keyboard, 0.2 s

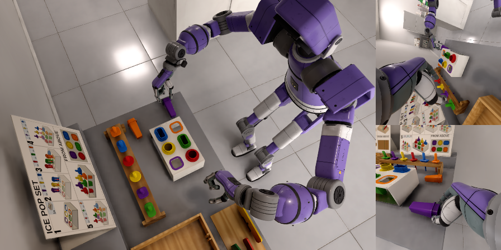R -60 1205 724, 24 84 -49, -90 0 -43, 15, tips 15 27 124, 15 70 125, 7 44 71, -10 40 63. L 104 992 252, -60 79 -14, 22 0 -97, 32, tips 15 -14 124, 15 -80 126, 7 -43 74, -10 -40 66. Base. Camera 1234, 3 90 44, 100 -3 0

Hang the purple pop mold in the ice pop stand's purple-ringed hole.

R> r12 s1 q1 x15 thumb 1 1 1 index 1 -2 0 middle 0 0 -1 ring 0 0 -3
